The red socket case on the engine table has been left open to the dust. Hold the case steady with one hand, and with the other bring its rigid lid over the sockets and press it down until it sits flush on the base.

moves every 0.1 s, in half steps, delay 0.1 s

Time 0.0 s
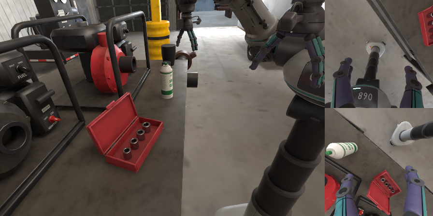C533 R521538427500600500560500420083t500450596i508549597m492549597e537489374 L549526321500600500440500580083t500550596i508451597m492451597e593493289

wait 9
R500502500 L500502500
R500510500e500510500 L500510500e500510500
R500520500e500522500 L500520500e500522500
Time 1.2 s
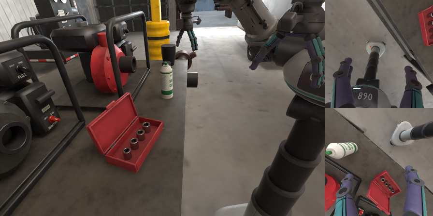C533 R521538427500600500560500420083t500450596i508549597m492549597e537489374 L549527321500600500440500580083t500550596i508451597m492451597e593493289

R500530500e500534500 L500530500e500534500
R501542501e500540500 L501542501e501540499
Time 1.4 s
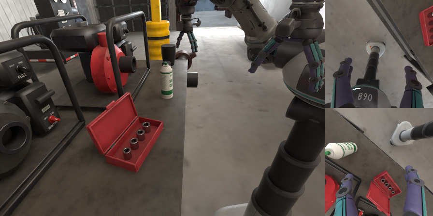C533 R521541427500600500560500420083t500450596i508549597m492549597e537491374 L549529321500600500440500580083t500550596i508451597m492451597e593495289

R503552500e497544500 L503552500e500544497
R501550499e499544499 L501550499e500544497
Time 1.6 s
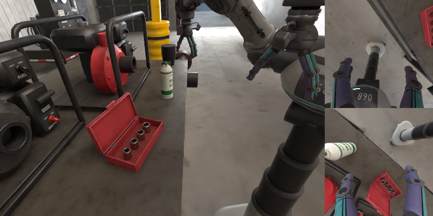C533 R521545427500600500560500420083t500450596i508549597m492549597e537496374 L549533321500600500440500580083t500550596i508451597m492451597e593499289

R500542500e500542500 L500544500e500544500
R500542500e500542500 L500544500e500544500
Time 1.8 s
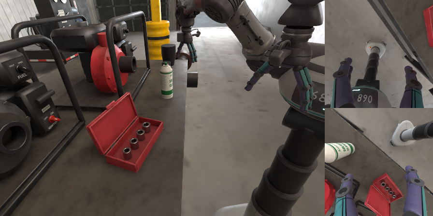C533 R521551427500600500560500420083t500450596i508549597m492549597e536500374 L549539321500600500440500580083t500550596i508451597m492451597e593504288

R500542500e500542500 L501540501e500542500
R500542500e500542500 L500540500e500542500
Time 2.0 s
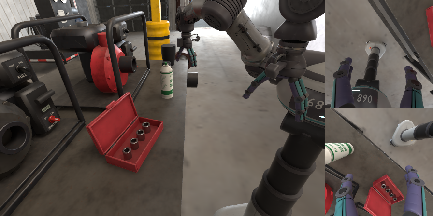C533 R521555427500600500560500420083t500450596i508549597m492549597e536505374 L549544321500600500440500580083t500550596i508451597m492451597e593509288

R500540500e500542500 L500540500e500542500
R500542500e500542500 L500542500e500542500
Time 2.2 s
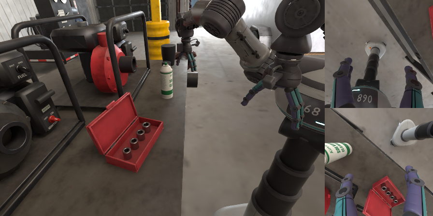C533 R521560427500600500560500420083t500450596i508549597m492549597e536510374 L549548321500600500440500580083t500550596i508451597m492451597e593513288

R500542500e500542500 L501542501e500542500
R501542501e500542500 L501542501e500542500
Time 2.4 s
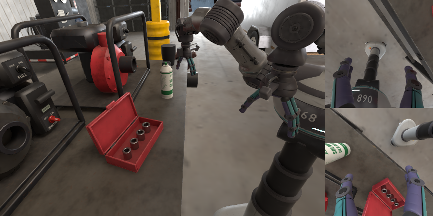C533 R521564427500600500560500420083t500450596i508549597m492549597e536514374 L549553321500600500440500580083t500550596i508451597m492451597e593518288

R501540501e500542500 L500540500e500542500
R501540499e500542500 L500540500e500542500
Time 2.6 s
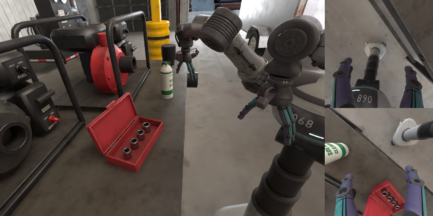C533 R521569427500600500560500420083t500450596i508549597m492549597e536519374 L549557321500600500440500580083t500550596i508451597m492451597e593523288

R501540499e501542499 L500540500e500542500
R500540500e500542500 L501540499e500542500
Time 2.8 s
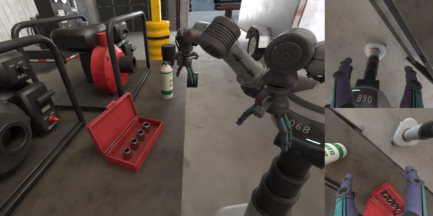C533 R521572427500600500560500420083t500450596i508549597m492549597e536523374 L549561321500600500440500580083t500550596i508451597m492451597e593527288

R500540500e500542500 L501540499e500542500
R500536500e500540500 L500536500e501540501
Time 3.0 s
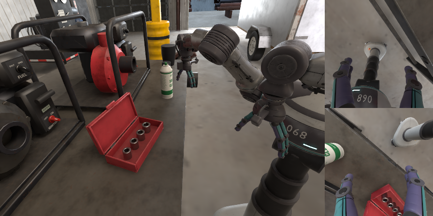C533 R521578427500600500560500420083t500450596i508549597m492549597e536528374 L549566321500600500440500580083t500550596i508451597m492451597e593532288

R500528500e503538500 L500528500e502536504
R501516501e503524500 L501516501e502522504
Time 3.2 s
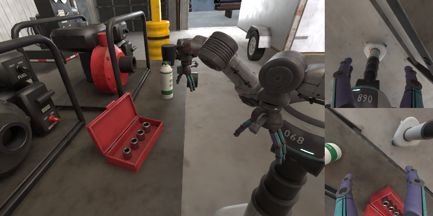C533 R521582427500600500560500420083t500450596i508549597m492549597e536532374 L549570321500600500440500580083t500550596i508451597m492451597e593536288

hold
hold
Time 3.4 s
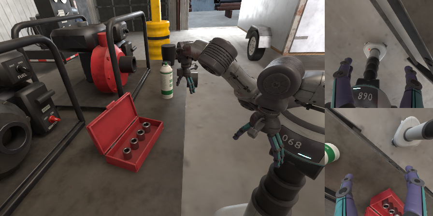C533 R521584427500600500560500420083t500450596i508549597m492549597e537535374 L549572321500600500440500580083t500550596i508451597m492451597e593539289

R500500500
hold
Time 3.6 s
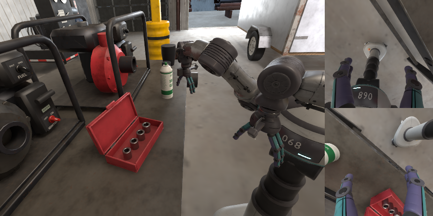C533 R521584427500600500560500420083t500450596i508549597m492549597e537535374 L549572321500600500440500580083t500550596i508451597m492451597e593539289

hold
R486500477500496500500t500503500i500497500m500497500
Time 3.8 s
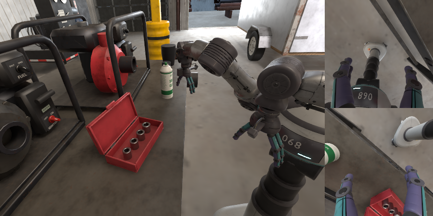C533 R521584427500600500560500420083t500450596i508549597m492549597e537535374 L549572321500600500440500580083t500550596i508451597m492451597e593539289

R471500452500492500500t500506500i500494500m500494500
R460500431500488500500t500509500i500491500m500491500
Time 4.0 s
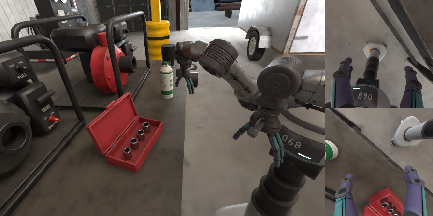C533 R519584423500600500561500421083t500452596i508547597m492547597e537535372 L549572321500600500440500580083t500550596i508451597m492451597e593539289

R454500420500484500500t500511500i500490500m500490500
R451502414500484500500t500510500i500489500m500489500
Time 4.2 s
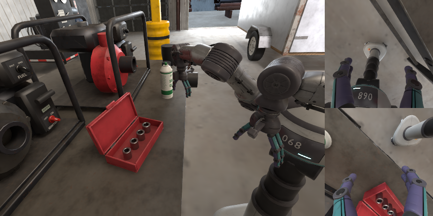C533 R514584416500600500565500424073t500457596i508541597m492541597e538537367 L549572321500600500440500580083t500550596i508451597m492451597e593539289

R449502413499484501500t500508500i500489500m500489500
R451504414499484501500t500506500i500489500m500489500
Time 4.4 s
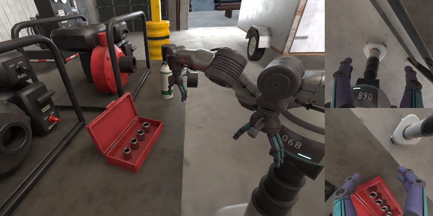C533 R509584406500600500569500428060t500464596i508535597m492535597e539539361 L549572321500600500440500580083t500550596i508451597m492451597e593539289

R451504414500484500500t500505500i500489500m500489500
R449504416500484500500t500505500i500489500m500489500
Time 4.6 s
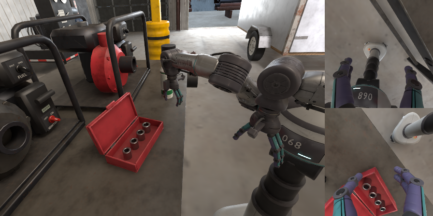C533 R504585397500600500574500432050t500467597i508529597m492529597e540541356 L549572321500600500440500580083t500550596i508451597m492451597e593539289

R449504416500484500500t500507500i500495500m500495500
R449506416500484500500t500508500i500495500m500495500
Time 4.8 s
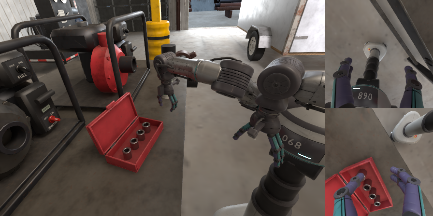C533 R498585388500600500578500437042t500470597i508523597m492523597e541543353 L549572321500600500440500580083t500550596i508451597m492451597e593539289

R451508414499484501500t500508500
R452510416499484501500t500503499i500494499m500494499
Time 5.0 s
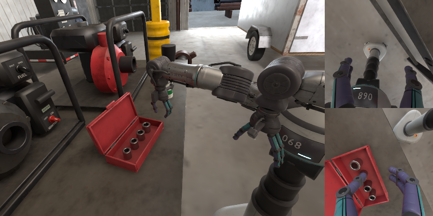C533 R493586379500600501581500442035t500475597i508521597m492521597e541546351 L549572321500600500440500580083t500550596i508451597m492451597e593539289

R451512417500484500500t500517494i500485495m500485495
R449514416500484500500t500503500i500500499m500500499
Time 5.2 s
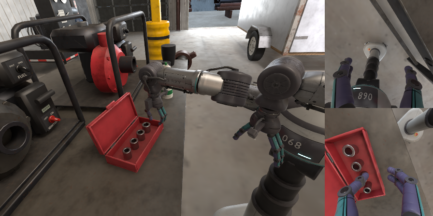C533 R488587369500600501585500447029t500478596i508518597m492518597e540548350 L549572321500600500440500580083t500550596i508451597m492451597e593539289

R451518417497484500500i500504501m500504501
R452524419497484500500
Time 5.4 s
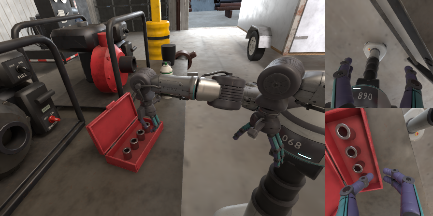C533 R483589360500600501588500452018t500484595i508513595m492513595e538551350 L549572321500600500440500580083t500550596i508451597m492451597e593539289

R454532426500486500500
R466538445500488500500t500499500
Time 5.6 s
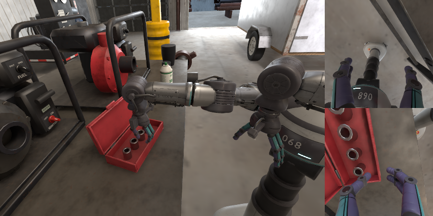C533 R478592352500600500590500457026t500481596i508519597m492519597e534555352 L549572321500600500440500580083t500550596i508451597m492451597e593539289

R482536467499490501500
R492522485
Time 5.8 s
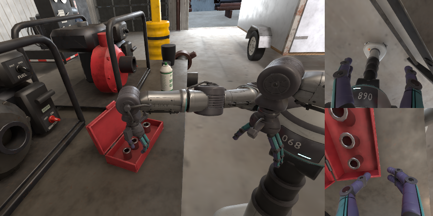C533 R475596347501600500592499461027t500480596i508519597m492519597e529560357 L549572321500600500440500580083t500550596i508451597m492451597e593539289

hold
hold
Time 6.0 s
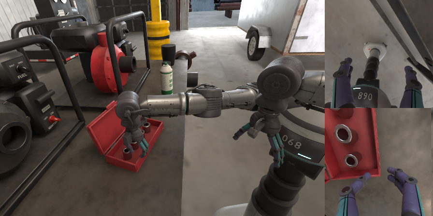C533 R474598345500600500592500462028t500480596i508519597m492519597e528562357 L549572321500600500440500580083t500550596i508451597m492451597e593539289

hold
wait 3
Re497490506
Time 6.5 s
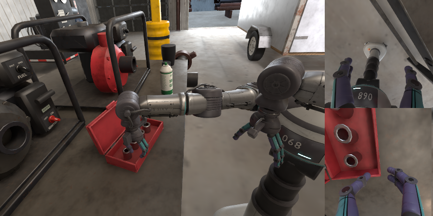C533 R474598346500600500592500462028t500480596i508519597m492519597e528562357 L549572321500600500440500580083t500550596i508451597m492451597e593539289

hold
Re499488507
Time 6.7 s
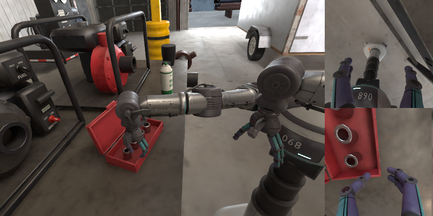C533 R474598346500600500592500462028t500480596i508519597m492519597e528561358 L549572321500600500440500580083t500550596i508451597m492451597e593539289

hold
Rt500501500i500499500m500499500e498488511
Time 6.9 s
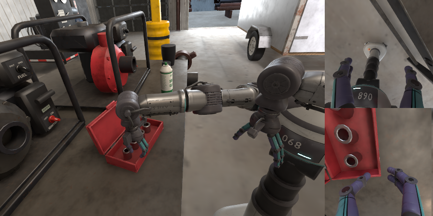C533 R474598346500600500592500462028t500480596i508519597m492519597e528560359 L549572321500600500440500580083t500550596i508451597m492451597e593539289

R500512500t500504500i500495500m500495500
R500528500t500505500i500494500m500494500
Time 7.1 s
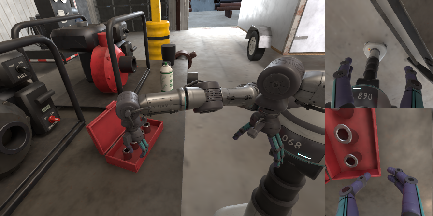C533 R474598346500600500592500462028t500480596i508519597m492519597e528559360 L549572321500600500440500580083t500550596i508451597m492451597e593539289

R501536501t500505500i500494500m500494500
R503532500t500505500i500494500m500494500
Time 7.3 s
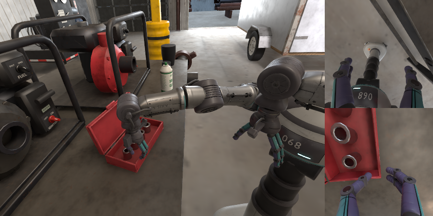C533 R474601346500600500592500462022t500483596i508516597m492516597e528559359 L549572321500600500440500580083t500550596i508451597m492451597e593539289

R501524499t500505500i500494500m500494500
R500518500t500505500i500494500m500494500
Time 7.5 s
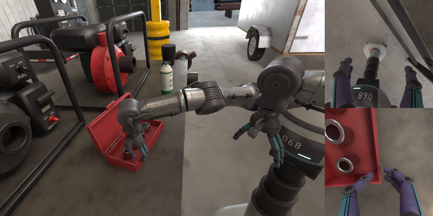C533 R474604346500600500592500462016t500486596i508513597m492513597e528560358 L549572321500600500440500580083t500550596i508451597m492451597e593539289

R499512501t500505500i500494500m500494500
R500508500t500505500i500494500m500494500
